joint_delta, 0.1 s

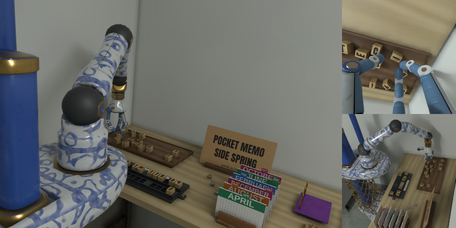R joints -20 54 15 79 -16 49 -34, 542 272 77, 0 -1 -100, 27 96 -1, 26, tips 0 -43 146, 9 5 146, -9 5 147. Torso joints 589. Base. Camera -536 -602 611, 84 46 -30, 51 -86 10

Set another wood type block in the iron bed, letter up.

R494518506476494500483501t500500500i500500501m500501500 B500500500
